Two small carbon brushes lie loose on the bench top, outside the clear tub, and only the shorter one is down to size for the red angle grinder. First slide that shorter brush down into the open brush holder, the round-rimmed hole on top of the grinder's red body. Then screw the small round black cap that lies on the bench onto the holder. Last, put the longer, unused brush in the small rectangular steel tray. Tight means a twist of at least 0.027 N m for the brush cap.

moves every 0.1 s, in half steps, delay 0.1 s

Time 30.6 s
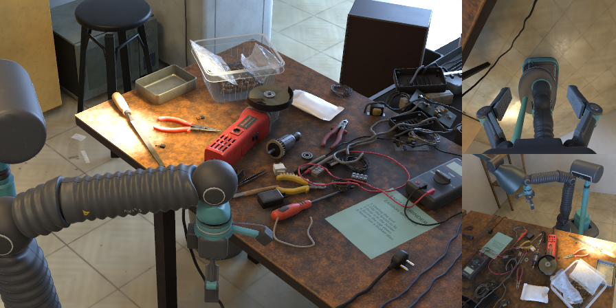C536 R500760508500600500496500400096e407729509

hold
R500494500
R500480500e500482500
R500464500e500464500
R500452500e500456500
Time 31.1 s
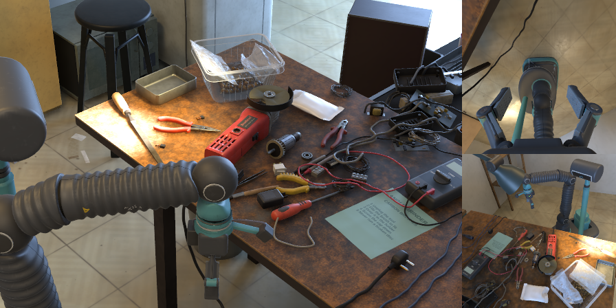C536 R500755508500600500496500400096e407725509

R500452500e503458500
R500456500e500460500
R500460500e500460500
R500470500e497460500
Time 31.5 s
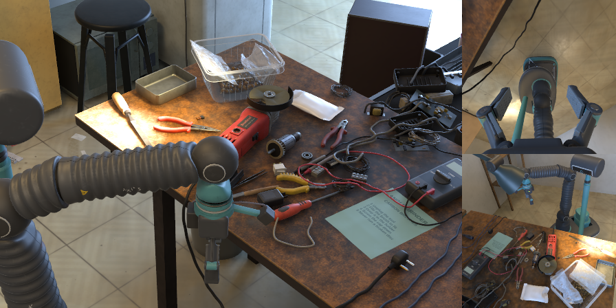C536 R500746508500600500496500400096e408718509

R500486500e496472501
hold
hold
hold
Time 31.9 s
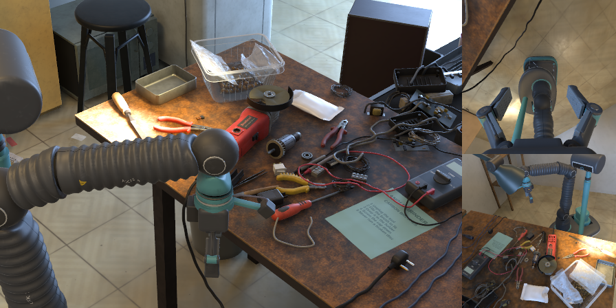C536 R500744508500600500496500400096e407712509

hold
R501476514500498500500
R500456536500496500490
R496466571500492500500
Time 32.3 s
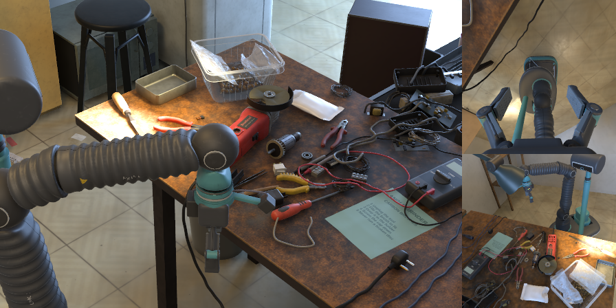C536 R500740510500600500497500400096e408713508

R492490602501488502482
R487502618501486502500
R485508619503486500476
R484510618503486500500
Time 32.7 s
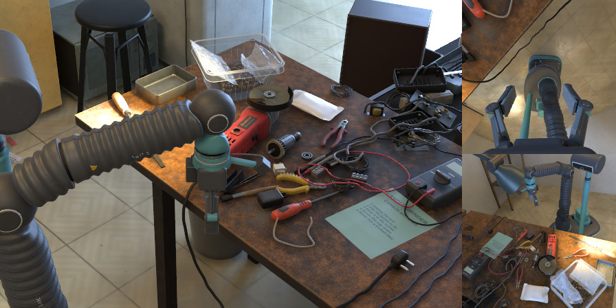C536 R498738532499600499506499400075e411712505

R485510619502488503492
R484510621502488503500
R484510621501486502492
R485508619501486502500
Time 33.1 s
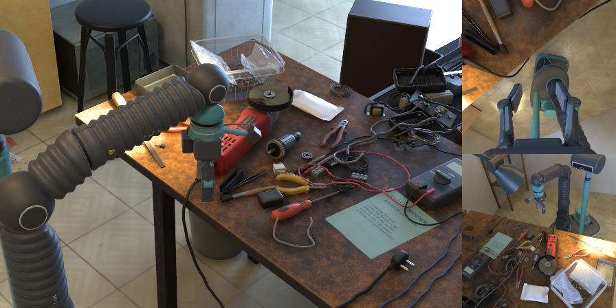C536 R494740557498600499516499401060e418712505

R487510621501488502492
R485510619501488502500
R484510621501486502492
R485510619503488500500
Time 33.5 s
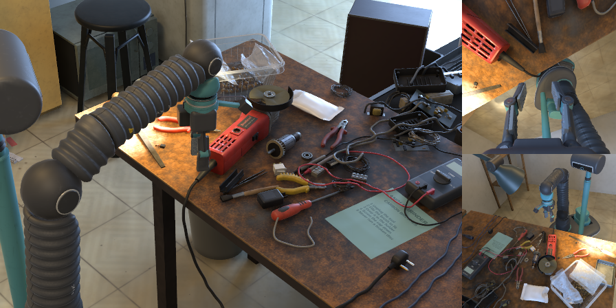C536 R491742583498600498525499403045e428712514

R485510619503488500495
R485506619502488499500
R487504621502488499500
R487504621503488500500
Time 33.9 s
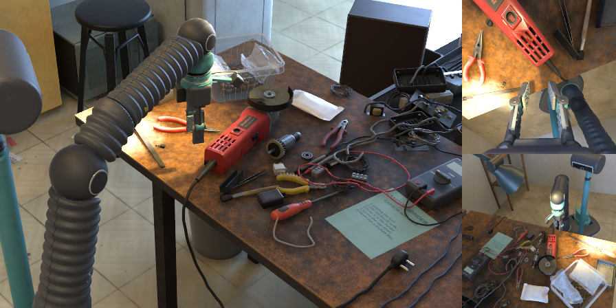C536 R487743609499600498534499406035e437715530

R485504619503488500497
R485506619505488496500
R488510620508488497500
R487518618508488497500
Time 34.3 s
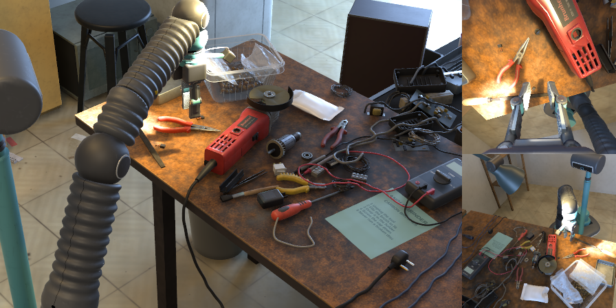C536 R484744634500600500542500409032e445723552

R487528611508490497500
R486542584504492499500
R491554554498494501500
R495550526497496502500
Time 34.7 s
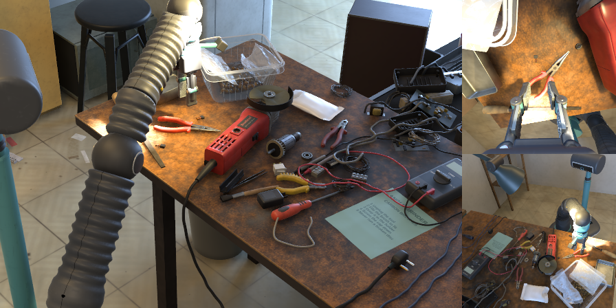C536 R481751655501600503548502413032e449738573

R499540508495500504500
R499518496
hold
hold
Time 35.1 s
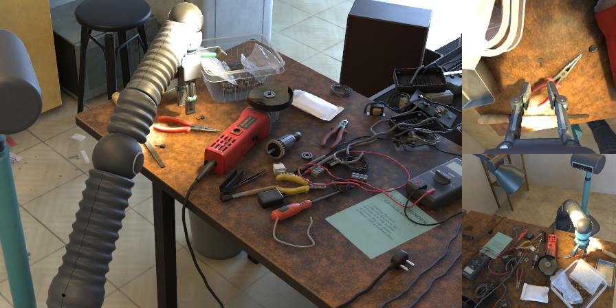C536 R480758657500600500549500413032e448739574

hold
R521506504500498500486
R537512509
R529522508
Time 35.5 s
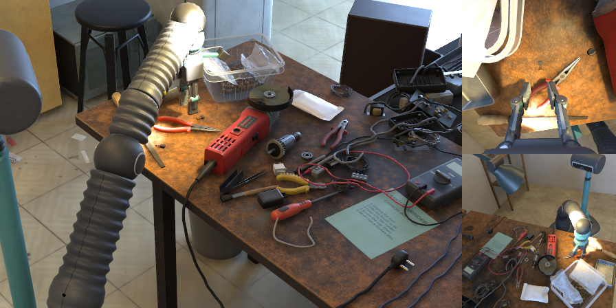C536 R483759657500600500549500413032e449740575

R510524503
R502524499
R500524500
R500520500
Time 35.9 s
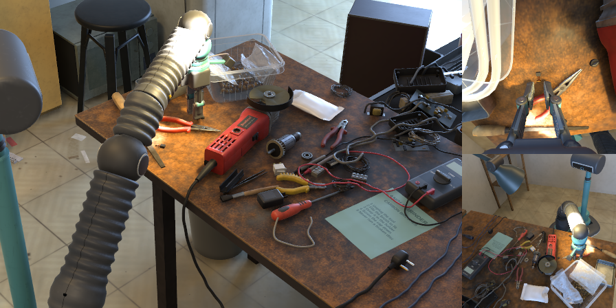C536 R486765658500600500550500413018e451740574

R499516498
R499512498
R500510500500500500482
R500506500
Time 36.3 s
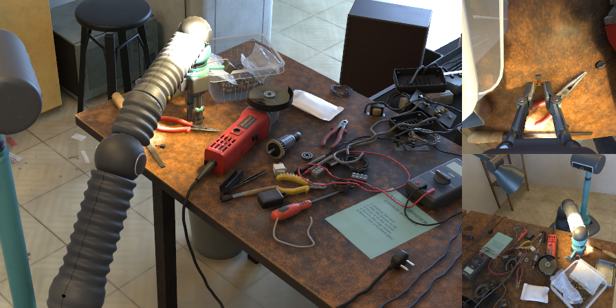C536 R485768658500600500550500413018e450738573

hold
hold
R500506503500500500500
hold
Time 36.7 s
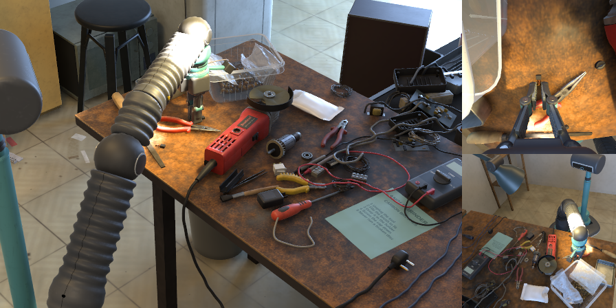C536 R486768658500600500550500413008e450738573

hold
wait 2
R503476500502496496500
R506444498503490490500
R512422486497474480500
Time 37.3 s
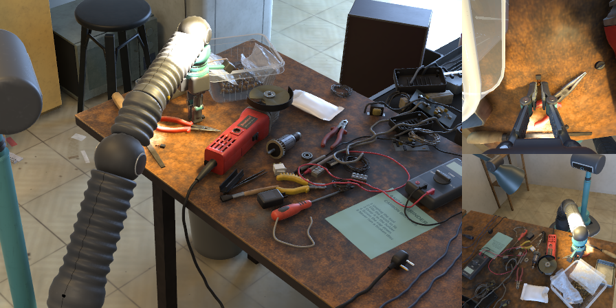C536 R486766658501600500551500414007e450739573

R519422475487458467500
R521432469478450461500
R523448467468450461500
R523468467459450466500
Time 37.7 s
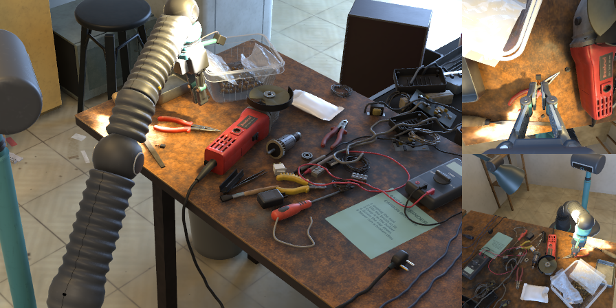C536 R489750654522598497570482431007e448741577

R522484466453452471500
R522490466449456476500
R523494467446458478500
R521496469441462482500
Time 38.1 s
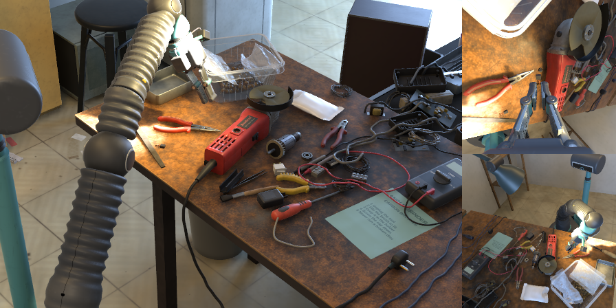C536 R495746646549584476581446476007e442739576

R521496469438464485500
R521498469436466489500
R520494467436470491500
R521494469434474493500
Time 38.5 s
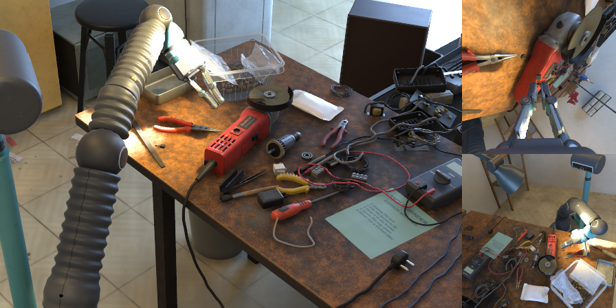C536 R499745640564566459576438519007e440737575

R520496470432476494500
R520494470432478494500
R521492469432480497500
R521494469432482497500
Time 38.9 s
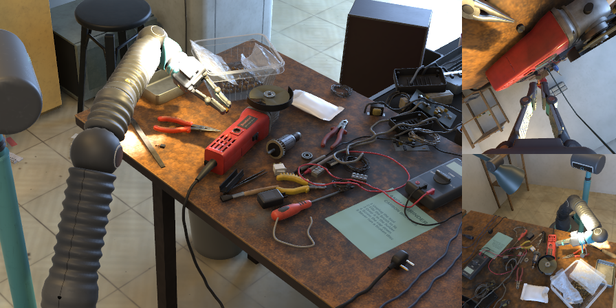C536 R504744634575538446566454560007e438734572

R520494470436484496500
R516498478445488497500
R512502483455492497500
R507512490469494499500
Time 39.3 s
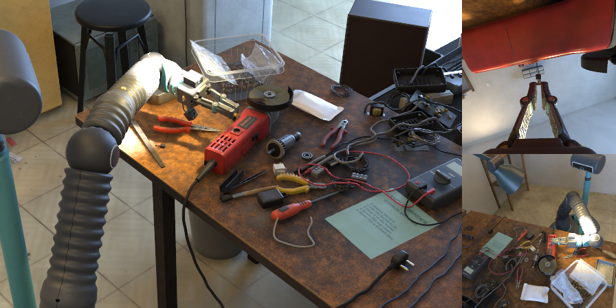C536 R508743628582509444557487581007e437730567

R504520492483498501500
hold
hold
R499500498
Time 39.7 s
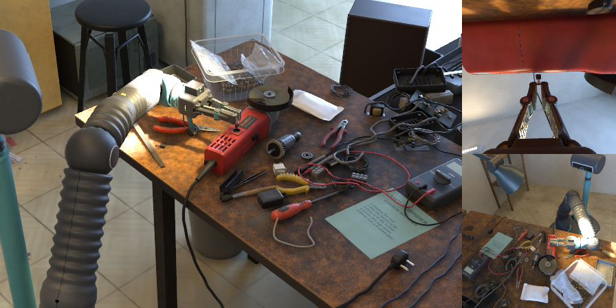C536 R509746626584500445555500584007e437729565

R500502500500498500500
R500500500
R499498498500500500500
R499500498
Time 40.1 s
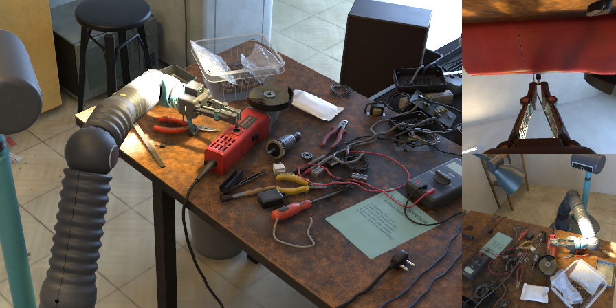C536 R509746626584500446554500584007e437729565

R502504499504498505500
R502510499504496509500
R502510499
R500512500
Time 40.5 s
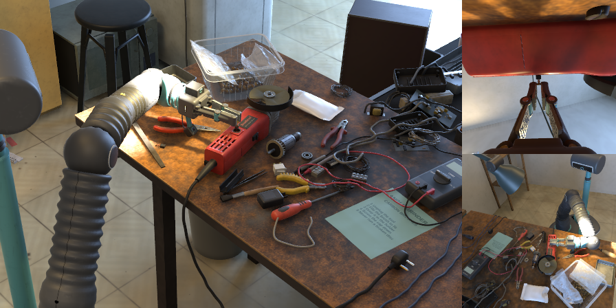C536 R509747626585504447553500585007e437729564

R500512500
R498510501
R500508503
R500508500
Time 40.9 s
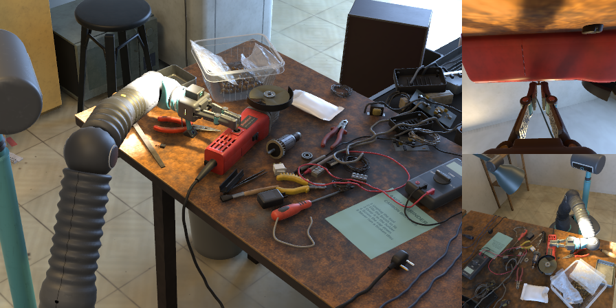C536 R509749626585504447553501585007e437729564

hold
hold
R498500497
hold
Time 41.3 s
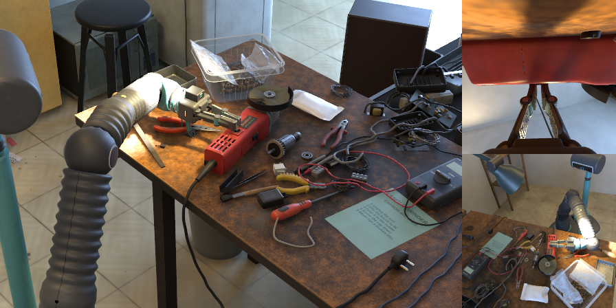C536 R509750626585504447553500585007e437729565

R500500497
hold
R503498498
R503498498
R503500498
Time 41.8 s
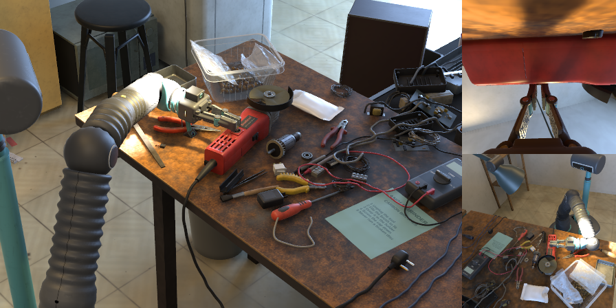C536 R509750626585504447553500585007e437729564

hold
R502502499500500497500
R500502500498500494500
R498502501495500494500
R498502501496500495500
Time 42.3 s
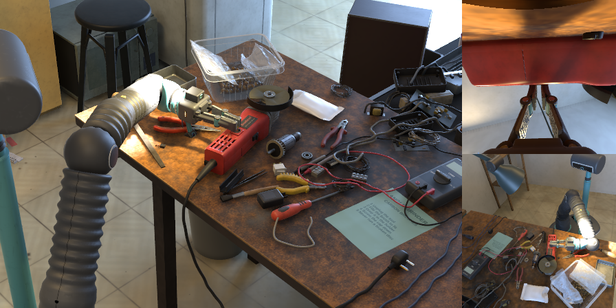C536 R509750626585503447553500585007e437729565

hold
hold
R500502500
R500504500500500500515
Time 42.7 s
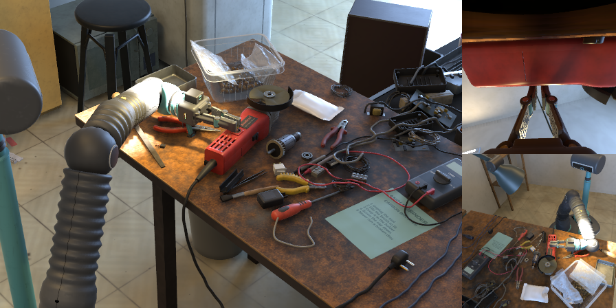C536 R509751626585500447553500585007e437729565

hold
hold
hold
hold
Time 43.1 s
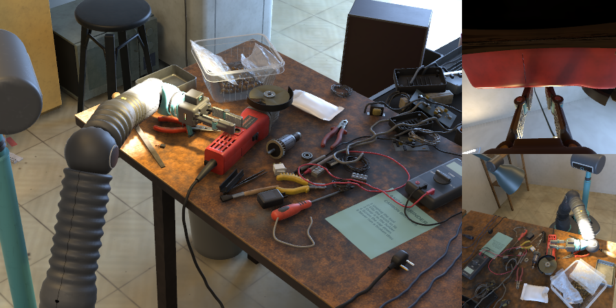C536 R509751626585500447553500585022e437729565

hold
R502472499504504505500
R501450502507508512500
R502458506515512526500
R501482512522514539500
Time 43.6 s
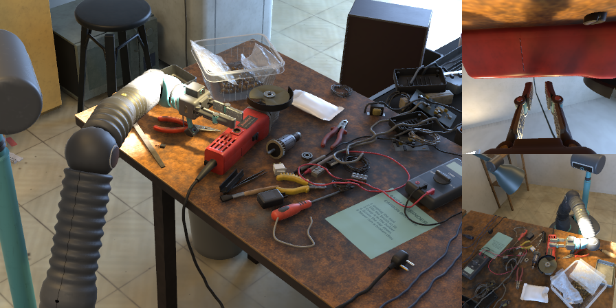C536 R509745626582508444556501583022e438730567

R500496513527510545500
R498504514528506547500
R498504517531502544500
R499506518534500542500
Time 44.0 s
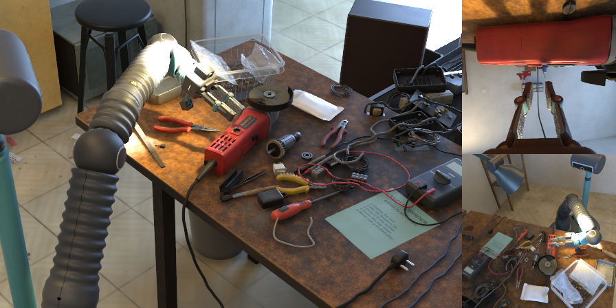C536 R509744629571540443561504579022e441734570

R498504517536496540500
R499506518536496540500
R499504518538496539500
R500508520538496539500
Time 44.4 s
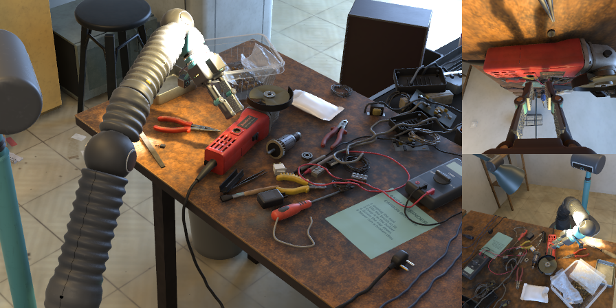C536 R508745633554573459559502581022e446736572

R497508520536494540500
R496514521536494543500
R495518519533494543500
R496526518530492543500
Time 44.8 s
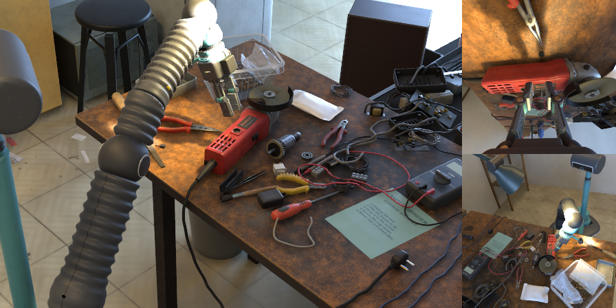C536 R508748638526596486556497583022e455738570

R497540515524494537500
R497550510515498529500
R496548505506498518500
R498538501500500507500
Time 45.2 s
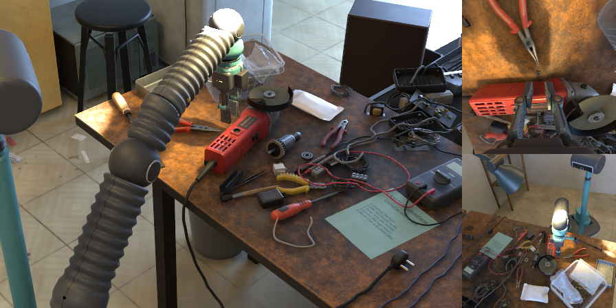C536 R507755641503600500553498585022e458736566

R499520498
hold
hold
hold
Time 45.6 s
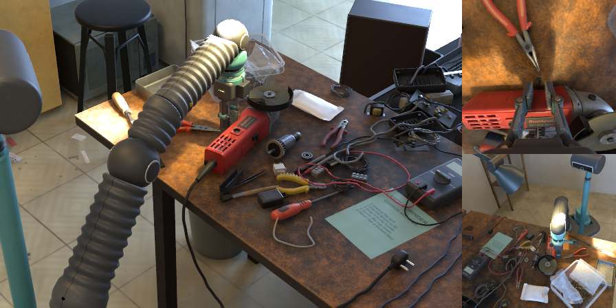C536 R507761641500600500553500585022e458735564

R502510499
R502522499
R502522499
R500516500
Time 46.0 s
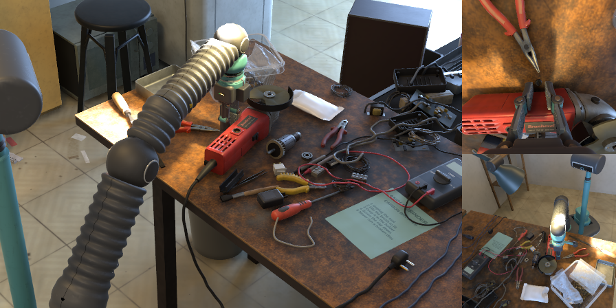C536 R507764641500600500553500585022e458734563

R499512498
R499510498
R500508500
R500508500498500501478
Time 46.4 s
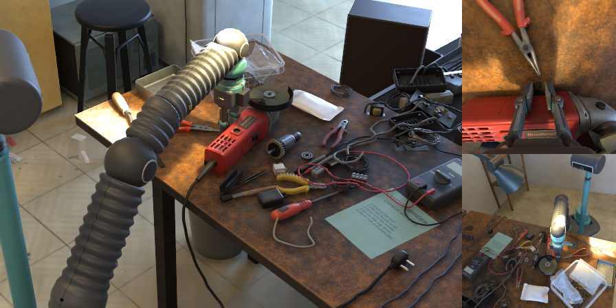C536 R507766641500600500553500585022e457733562

hold
hold
hold
hold
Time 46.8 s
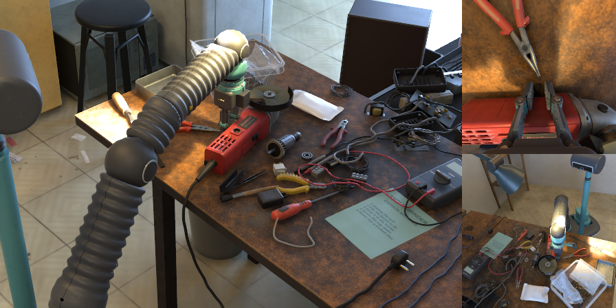C536 R507767641500600500553500585016e457733562

hold
hold
hold
R501468502503500498500
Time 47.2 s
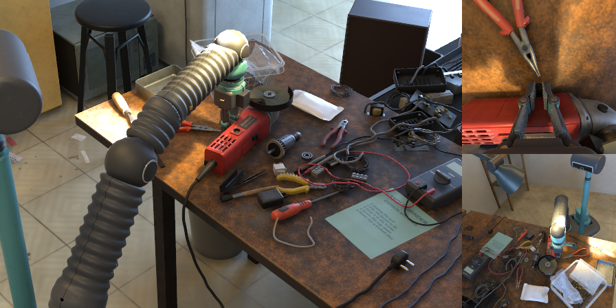C536 R507767641500600500553500585012e457733562

R502436503506496495500
R502410493508484494500
R505406481506466495500
R508430464502438496500
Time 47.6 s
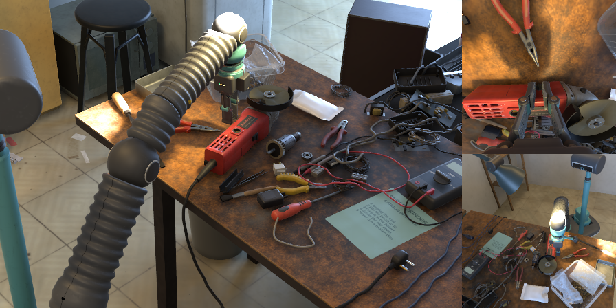C536 R508753640503600504546495589013e458734564

R512468456495412496500
R512488450493402498500
R512502453493406500500
R508506458493418500500
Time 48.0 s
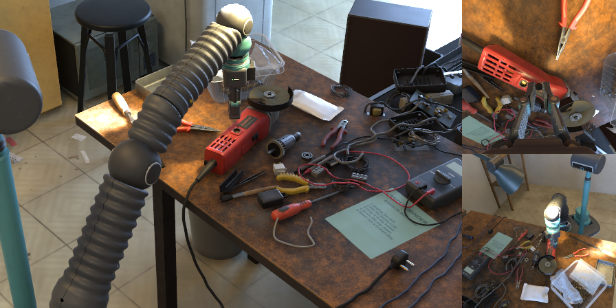C536 R510746631502600503485497599013e459733560

R510510467496434501500
R506514478496454501500
R502516486497472502500
R501510494498488501500
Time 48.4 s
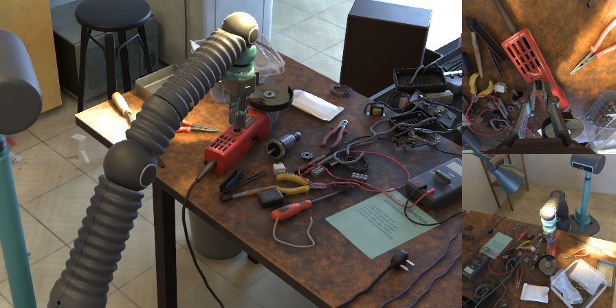C536 R511748625500600500444500583013e458729554

hold
R500500500
hold
hold
R499502498
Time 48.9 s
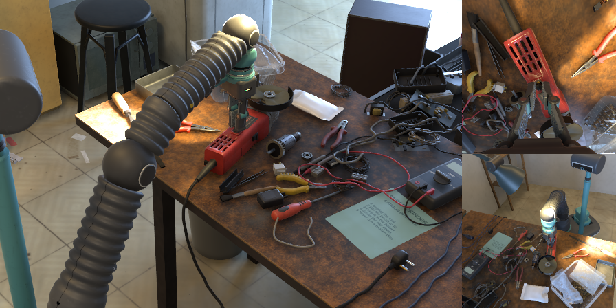C536 R512749624500600500442500581013e457728553

R499504498
R500504500
R500504500
R500506500
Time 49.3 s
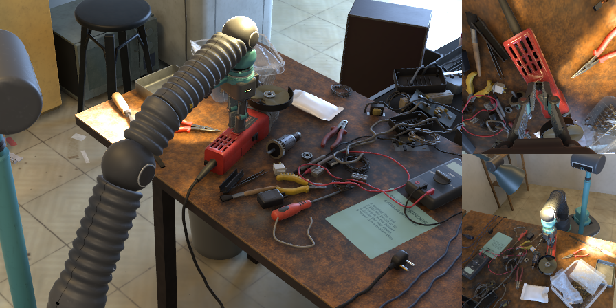C536 R512750624500600500442500581013e457728553

R499506498
hold
R502502499
hold
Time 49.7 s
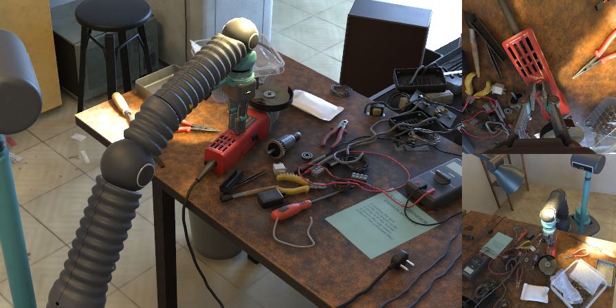C536 R512751624500600500442500581013e457727553

hold
R500502500
R500500500500500500510
R500500500500500500508
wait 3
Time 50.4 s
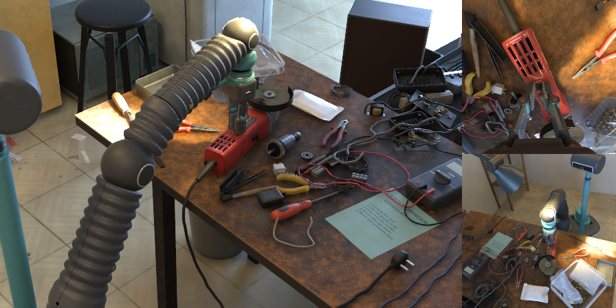C536 R512751624500600500442500581019e457727553

hold
hold
R500494500
R500488500
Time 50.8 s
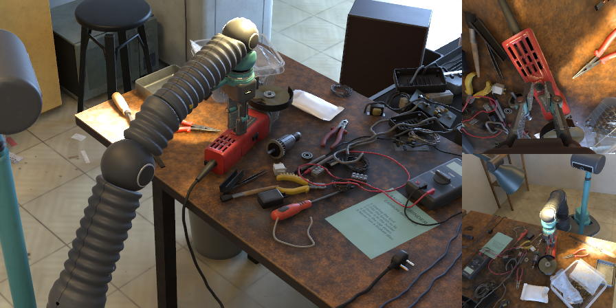C536 R512751624500600500442500581021e457727553

hold
R499496498
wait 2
R502500499500500500479
hold
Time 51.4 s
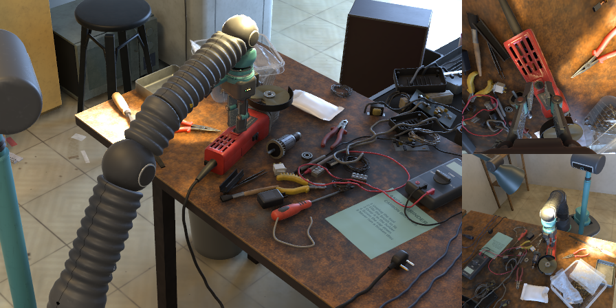C536 R511749624500600500442500581021e457728553

R500500500
hold
hold
hold
